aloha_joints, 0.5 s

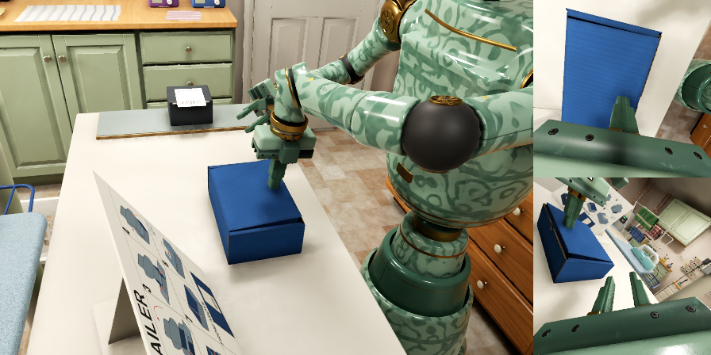R joints -2 48 -11 127 59 -19 -58, 474 -200 127, 79 60 -13, 44 -42 79, 27. L joints 100 16 -100 96 113 -90 15, 476 10 99, 11 -7 -99, -99 3 -11, 0. Torso joints 325. Base. Camera 744 679 606, -29 -77 -57, -95 31 6
[1.748, 0.273, -1.752, 1.674, 1.965, -1.567, 0.270, 0.00, -0.039, 0.832, -0.195, 2.224, 1.024, -0.338, -1.020, 0.24, 0.325, 0.000, 0.000, 0.000]

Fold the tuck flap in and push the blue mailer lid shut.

[1.726, 0.286, -1.753, 1.676, 1.935, -1.547, 0.256, 0.00, -0.151, 0.627, 0.013, 2.237, 1.099, -0.349, -0.741, 0.24, 0.325, 0.000, 0.000, 0.000]
